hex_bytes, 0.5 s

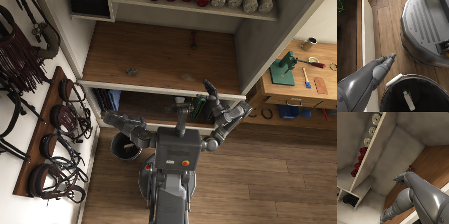R 304 1059 678, -88 -13 45, 45 1 89, 96, tips 15 -12 123, 21 106 124, 4 106 125, -13 107 122, -28 104 102. L -57 1887 639, -44 81 -38, -81 -55 -23, 31, tips 63 -100 76, 26 -139 102, 4 -151 104, -17 -138 104, -38 -118 91. Camera 2212, 9 90 43, 100 -10 0

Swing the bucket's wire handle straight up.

800800800800800800000800800800800800800800800800800800800800800800800800800800800800FFF84685B8477DFAED82D80FB4888582DABF885859A2C8B2
